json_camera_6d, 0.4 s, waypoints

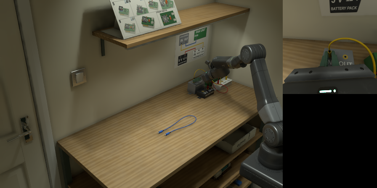R 379 -98 2126, -68 25 69, 58 -39 72, 11. Base. Camera 1021, 0 -88 -48
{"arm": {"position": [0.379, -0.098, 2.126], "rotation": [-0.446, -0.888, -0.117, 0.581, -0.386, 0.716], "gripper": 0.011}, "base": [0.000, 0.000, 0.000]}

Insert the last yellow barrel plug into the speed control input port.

{"arm": {"position": [0.378, -0.100, 2.126], "rotation": [-0.452, -0.885, -0.110, 0.581, -0.386, 0.717], "gripper": 0.000}, "base": [0.000, 0.000, 0.000]}
